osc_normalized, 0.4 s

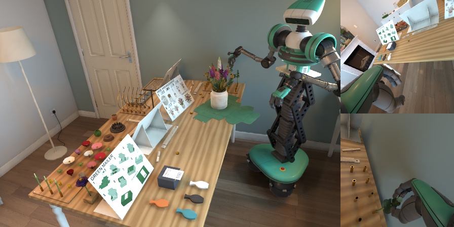R 103 -756 208, 0 1 -100, 1 -100 -1, 19, tips 15 30 124, 24 66 125, 6 63 125, -10 41 59, -21 40 54. L 419 319 325, 0 0 -100, -100 0 0, 28, tips 15 -25 124, 24 -68 126, 6 -69 125, -10 -40 66, -21 -39 60. Base. Camera 1466 1471 1152, -24 -83 -50, -94 32 -9

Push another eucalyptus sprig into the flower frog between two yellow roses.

[-0.004, -0.001, 0.101, 0.000, 0.000, 0.000, 0.91, 0.000, 0.000, 0.000, 0.000, 0.000, 0.000, 0.000, 0.000, 0.000, 0.002, 0.000, -0.010, -0.002, 0.005, -0.007, 0.000, 0.000, 0.000, 0.000, 0.000, 0.000, 0.41, 0.000, 0.000, 0.000, 0.000, 0.000, 0.000, 0.000, 0.000, 0.000, 0.000, 0.000, 0.000, 0.000, 0.000, 0.000, 0.000, 0.000, 0.000]
